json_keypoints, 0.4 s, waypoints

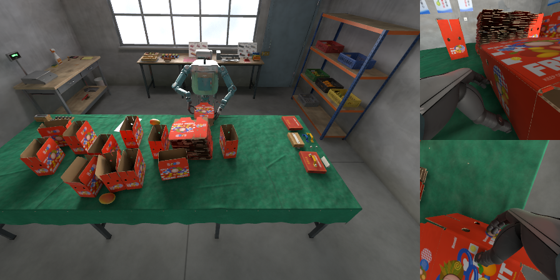R 619 -118 103, 49 75 -43, 3 -51 -86, 58, tips 15 8 124, 21 80 125, 5 81 125. L 618 142 27, 8 -59 -80, -100 -5 -7, 96, tips 18 8 123, 21 -107 124, 4 -106 126. Base. Camera 2488 98 1322, -74 0 -67, -2 100 1
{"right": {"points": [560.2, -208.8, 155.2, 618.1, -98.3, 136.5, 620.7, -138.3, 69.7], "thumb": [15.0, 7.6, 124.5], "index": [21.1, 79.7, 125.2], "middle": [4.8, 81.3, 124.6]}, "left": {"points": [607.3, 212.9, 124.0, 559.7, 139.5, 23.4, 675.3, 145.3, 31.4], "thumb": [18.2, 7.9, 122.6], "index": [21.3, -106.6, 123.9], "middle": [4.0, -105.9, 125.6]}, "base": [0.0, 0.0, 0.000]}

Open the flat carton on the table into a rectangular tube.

{"right": {"points": [559.6, -211.2, 151.1, 617.4, -104.0, 127.4, 619.0, -135.4, 72.9], "thumb": [15.1, 12.2, 124.5], "index": [21.0, 79.5, 125.3], "middle": [4.5, 81.1, 125.5]}, "left": {"points": [592.4, 235.4, 195.0, 542.1, 185.6, 82.1, 654.0, 162.6, 102.0], "thumb": [14.5, 12.0, 123.2], "index": [21.3, -106.1, 124.3], "middle": [3.9, -106.6, 125.7]}, "base": [0.1, 0.1, 0.000]}
